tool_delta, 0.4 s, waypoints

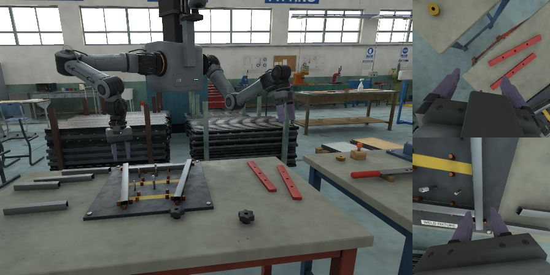R -359 323 950, 0 100 0, -89 0 -45, 41. L 366 201 1089, 12 97 -21, -68 -7 -73, 94. Base. Camera 409, -1 25 97, 100 2 0

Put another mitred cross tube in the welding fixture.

R475619511499501580500 L500500500500500500500 B500500500
